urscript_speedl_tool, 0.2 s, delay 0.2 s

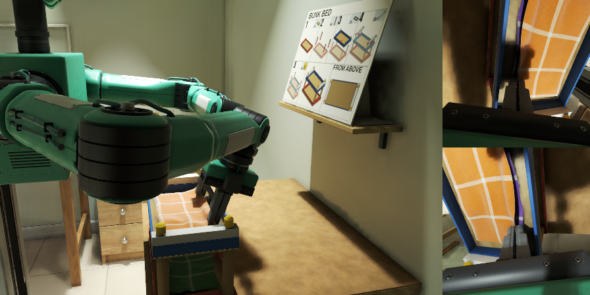R -14 353 721, -33 94 -8, 92 34 21, 2. L -51 356 885, -33 94 -6, -92 -34 -21, 2. Base. Camera 518, 0 26 96, 100 0 0

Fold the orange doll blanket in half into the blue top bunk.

speedl(in_tool([0.002, 0.002, 0.000, 0.03, -0.01, 0.00]), a=5) # right
rq_move(215) # right
speedl(in_tool([-0.001, 0.002, 0.000, 0.00, 0.02, 0.01]), a=5) # left
rq_move(216) # left
set_base([0.000, 0.000, 0.00])
